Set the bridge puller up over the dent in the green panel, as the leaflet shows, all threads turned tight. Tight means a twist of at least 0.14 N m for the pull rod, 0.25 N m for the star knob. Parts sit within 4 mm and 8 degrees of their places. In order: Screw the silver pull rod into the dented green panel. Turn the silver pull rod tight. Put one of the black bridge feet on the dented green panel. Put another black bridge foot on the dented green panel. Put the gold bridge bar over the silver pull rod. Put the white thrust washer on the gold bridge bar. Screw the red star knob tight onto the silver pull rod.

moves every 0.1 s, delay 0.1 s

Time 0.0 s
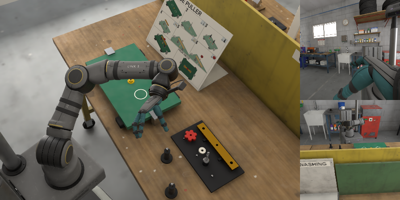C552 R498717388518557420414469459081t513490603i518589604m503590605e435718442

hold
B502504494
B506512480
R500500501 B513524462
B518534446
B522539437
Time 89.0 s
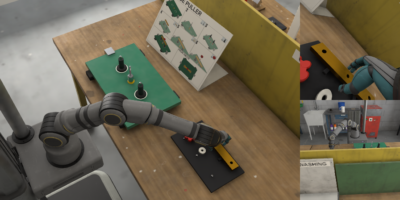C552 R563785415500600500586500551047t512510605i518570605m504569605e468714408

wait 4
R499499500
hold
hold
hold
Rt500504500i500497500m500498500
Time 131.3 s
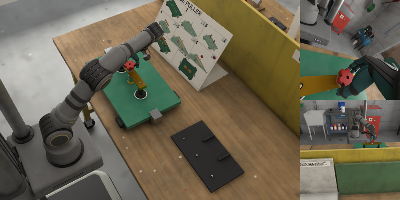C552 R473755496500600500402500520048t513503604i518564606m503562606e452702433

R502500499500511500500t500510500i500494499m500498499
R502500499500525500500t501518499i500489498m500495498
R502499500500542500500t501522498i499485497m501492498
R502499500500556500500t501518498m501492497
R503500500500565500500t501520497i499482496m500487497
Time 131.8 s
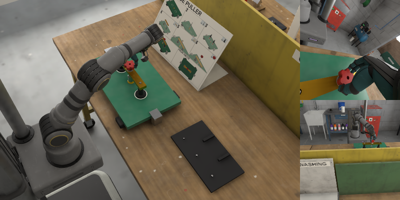C552 R473755496500600500410500543039t513510605i518561605m504561605e448696427

R503499500500569500500
R504499499501571500500t501521496i500484496m500489497
R504500498501571500500
R504500497501572500500
R504500497500570500500
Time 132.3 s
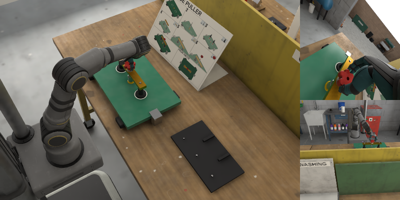C552 R473755497500600500474500597038t511510604i519560605m504560606e429686419

R504499496500566500500t505521497
R503499496500562499500
R502499496501558499500
R501500496501555499500t506520497m500487496
R500500496501555499500
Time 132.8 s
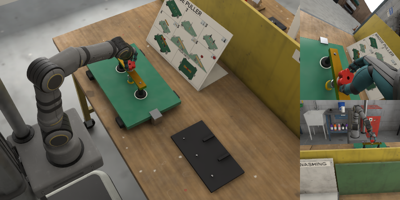C552 R475755497500600499553501585038t511511605i519561605m504562606e416683416

R500500496501557500500
R500500496500561499500t507519497i498483496
R500499496500566499500
R500499496500569498500
R499499497500571498500t508518497i499482495m499485496
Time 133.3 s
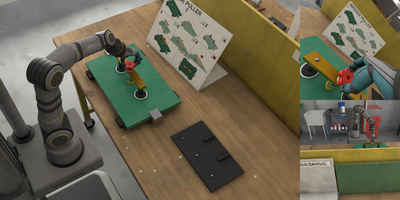C552 R475756497498600499596502528038t511512605i518561606m504563606e420684420

R498499497500571498500
R498499498500566498500t509519496
R497499498499559498500
R497499498499549499500
R497499499499540500500t512520497i499485496
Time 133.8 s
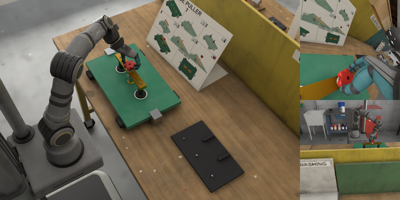C552 R475755496500600500585500448037t509511604i518559605m504562606e433691434

R498499501500527500500
Rt513523496i498485496m501483495
hold
Rt515523496
R499500502
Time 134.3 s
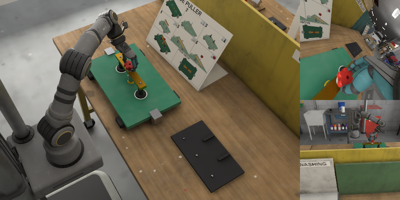C552 R475755495500600499568499426035t508512604i519557605m503562607e435694438

hold
Rt511518497i498489497m500487496
R499500502501498500500t504506500i499496499m500495499
R499500502501494500500t500499500i500501500m500501500
R499500502501491500500t501498500i500501500
R499498501500490500500t501498500i500501500m501501500
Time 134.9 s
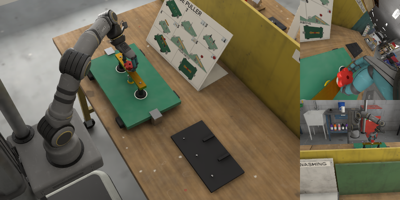C552 R475755495500600500571499429039t508511604i519559606m503565607e435694438

R500491501500492501500t501497500i500501500m501501500
R500482501501494500500t501495500i500506500m501505499
R501471501502494499500t502491500i500515499m500511498
R500464500503492498500t503488500i499521498m500515497
R500461498505488496500t503490500i499516499m500512499
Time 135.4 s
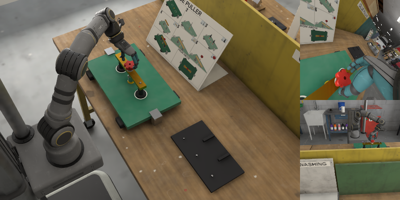C552 R475749496501600501577500437061t510501605i519575605m503576605e432691435

R500460497507485494500t502495500i499507500m500506500
R500461497508482493500t501500500i500500501
R499463498508480492500m500499500
R499466498508479491500t501501500i500499500m500499500
R499468498507480490500
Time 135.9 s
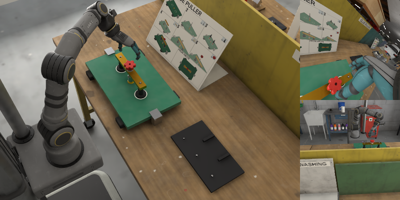C552 R474735496508599511589498455071t512498605i518581606m503581605e423686425

R500470498507481490500
R500473498506483491500
R501481499504488494500
hold
hold
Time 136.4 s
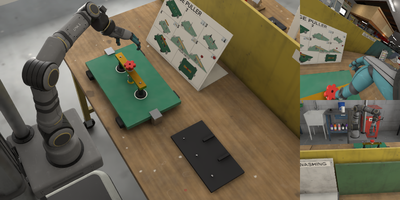C552 R474726496515597520596491474071t513498605i518581605m503581605e413683417

hold
R501499499
hold
hold
hold
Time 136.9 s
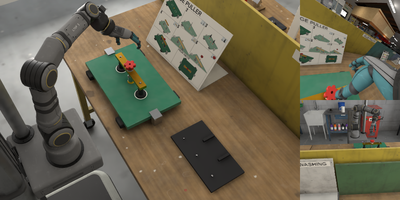C552 R474725496515597521596490474071t513498605i518581605m503581605e413683417

hold
hold
hold
hold
hold
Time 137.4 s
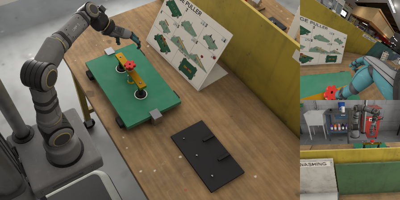C552 R474725495515597521596490474071t513498605i518581605m503581605e413683417

done
